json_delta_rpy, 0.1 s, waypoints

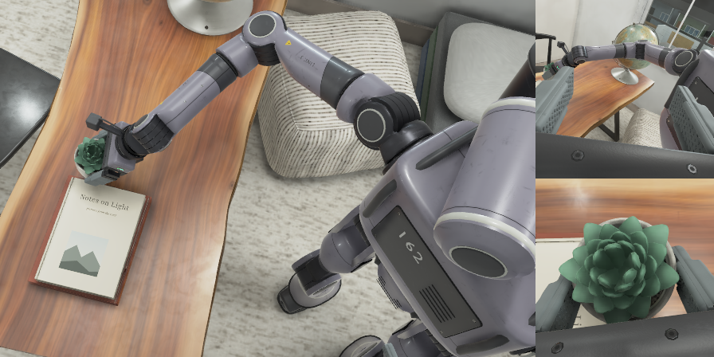R 483 -563 873, 48 -35 -80, -58 -81 0, 85. L 361 52 1273, -20 -98 -7, -97 19 16, 94. Camera 613 -17 2142, -31 -24 -92, -84 53 15

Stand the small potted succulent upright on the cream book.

{"right": {"position": {"x": 45.0, "y": 71.0, "z": 6.2}, "rotation": {"roll": -0.1, "pitch": -0.1, "yaw": 9.1}, "grip": 0.86}, "left": {"position": {"x": -0.1, "y": 0.4, "z": 0.0}}}
